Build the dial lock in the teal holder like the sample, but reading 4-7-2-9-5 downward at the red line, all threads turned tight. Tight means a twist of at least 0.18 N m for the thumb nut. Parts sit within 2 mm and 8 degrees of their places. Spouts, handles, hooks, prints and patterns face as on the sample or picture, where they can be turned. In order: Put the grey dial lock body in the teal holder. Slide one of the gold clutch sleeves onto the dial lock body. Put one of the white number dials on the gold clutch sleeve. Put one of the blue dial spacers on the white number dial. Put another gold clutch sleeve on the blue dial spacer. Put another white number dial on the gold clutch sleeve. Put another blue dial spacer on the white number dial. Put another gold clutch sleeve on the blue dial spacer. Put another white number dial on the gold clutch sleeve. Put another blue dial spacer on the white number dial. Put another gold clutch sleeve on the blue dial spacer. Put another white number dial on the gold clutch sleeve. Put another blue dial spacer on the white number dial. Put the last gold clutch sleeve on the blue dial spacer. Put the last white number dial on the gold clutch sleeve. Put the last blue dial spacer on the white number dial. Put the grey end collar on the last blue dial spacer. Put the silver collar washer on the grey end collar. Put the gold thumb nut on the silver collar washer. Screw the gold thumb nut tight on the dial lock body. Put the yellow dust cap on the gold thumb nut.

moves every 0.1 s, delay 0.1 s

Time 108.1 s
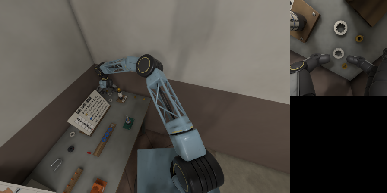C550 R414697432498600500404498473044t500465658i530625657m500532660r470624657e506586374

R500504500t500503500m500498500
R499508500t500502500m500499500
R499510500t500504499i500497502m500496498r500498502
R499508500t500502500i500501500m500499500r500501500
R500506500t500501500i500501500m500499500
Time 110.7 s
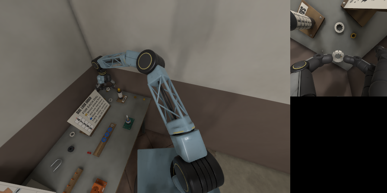C550 R413680432497600500404498472028t500472658i530607669m500523660r470607671e508577371

R510438485499496499500i500492504r500497501
R517445475500494500500i500493504r500496502
R525454465500494500500r500494503
R532470455499494499500i500496502r500494503e539457481
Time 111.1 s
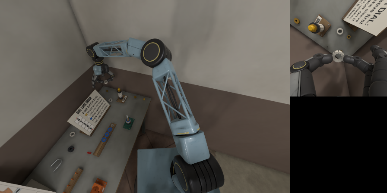C550 R417655426498600500406498466028t500472658i530598674m500523660r470604672e515561365

R535485449499494499500
R538496447499493499500r500495502
R539499445499493499500
R539500444499493499500
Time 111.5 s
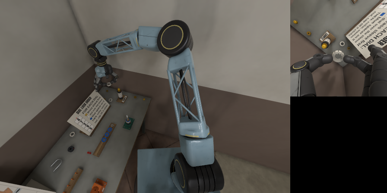C550 R431646406498600501409498458028t500472658i530594676m500523660r470598675e531543355

R539501445498493500500e535470472
R539501445498493500500e534472471
R539501446499493499500e531473467
R538501445499493499500
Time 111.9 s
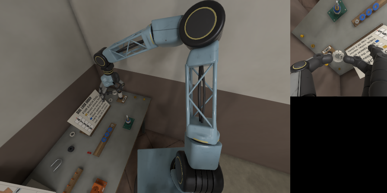C550 R446646383498600500414498449028t500472658i530594676m500523660r470595676e545529342

R538504445499494499500
R535517451499495500500
R529530459499495500500
R518538474498496499500
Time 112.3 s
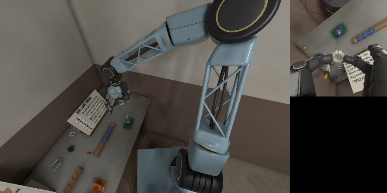C550 R461648362498600501419499442028t500472658i530594676m500523660r470595676e554518327

R510536487498497499500
R503528495499498500500
R501518498
R500508499
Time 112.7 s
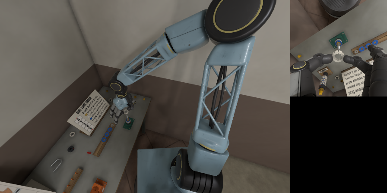C550 R466663354499600499422499438028t500472658i530594676m500523660r470595676e553520329

R500503500
hold
hold
R502509498500500499500e497504508
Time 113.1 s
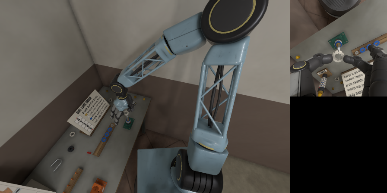C550 R466665354499600499422499438028t500472658i530594676m500523660r470595676e552521331

R503519496500500498500
R502526496
R500526498
R500520499
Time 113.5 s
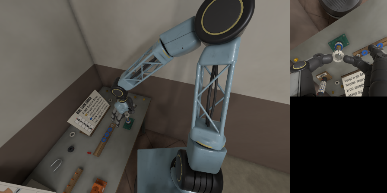C550 R467672353501600499422500438028t500472658i530594676m500523660r470595676e549524335

R500514500500500500500
R500507500
hold
hold
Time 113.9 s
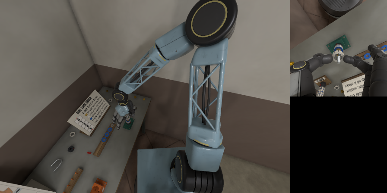C550 R467678352501600499422500438028t500472658i530594676m500523660r470595676e546526339

hold
R500504500
R500509499501500501500
R499512499
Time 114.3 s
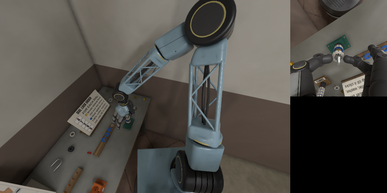C550 R467679352501600499422500438028t500472658i530594676m500523660r470595676e545527339

R500511499
R500509500
R500507500
R500506500
